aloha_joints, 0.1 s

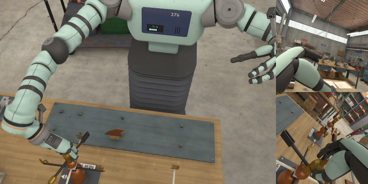R joints 78 44 -48 38 137 -100 -40, 632 -254 222, 0 1 -100, 22 97 1, 30, tips 13 18 104, 20 61 106, 5 61 105. L joints 54 77 -10 115 87 -43 93, 507 198 564, 34 -89 -29, -88 -20 -42, 81, tips 13 10 103, 18 -89 104, 3 -89 105. Torso joints 283. Base. Camera 943 23 997, -61 -9 -79, -15 99 0
[0.949, 1.340, -0.166, 2.009, 1.523, -0.745, 1.619, 1.00, 0.013, 0.010, 0.103, 0.018, -0.089, 0.104, 0.003, -0.089, 0.105, 1.358, 0.769, -0.833, 0.663, 2.389, -1.747, -0.703, 0.37, 0.013, 0.018, 0.104, 0.020, 0.061, 0.106, 0.005, 0.061, 0.105, 0.283, 0.000, 0.000, 0.000]

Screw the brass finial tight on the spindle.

[0.949, 1.340, -0.166, 2.008, 1.524, -0.744, 1.618, 1.00, 0.013, 0.010, 0.103, 0.018, -0.089, 0.104, 0.003, -0.089, 0.105, 1.361, 0.769, -0.837, 0.663, 2.384, -1.745, -0.697, 0.37, 0.013, 0.018, 0.104, 0.020, 0.061, 0.105, 0.005, 0.060, 0.105, 0.283, 0.000, 0.000, 0.000]
